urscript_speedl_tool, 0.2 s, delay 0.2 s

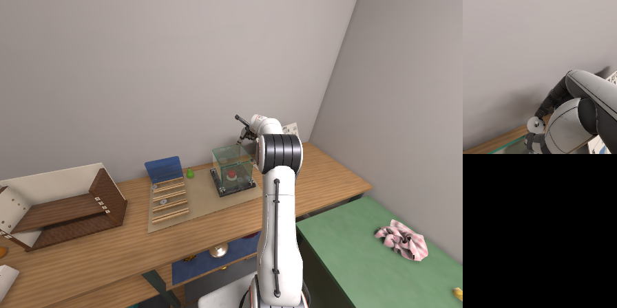R 63 539 900, -44 87 24, 42 -4 91, 19, tips 24 36 177, 22 88 178, 9 64 89, -14 61 79, -31 60 72. Base. Camera 791, 0 59 81, 100 0 0

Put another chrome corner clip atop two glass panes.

speedl(in_tool([-0.014, 0.005, 0.017, 0.01, 0.02, 0.01]), a=5)
rq_move(248)
set_thumb([0.000, 0.000, 0.000])
set_index([0.000, 0.000, 0.000])
set_middle([0.000, 0.000, 0.000])
set_ring([0.000, 0.000, 0.000])
set_little([0.000, 0.000, 0.000])
set_base([0.000, 0.000, 0.00])
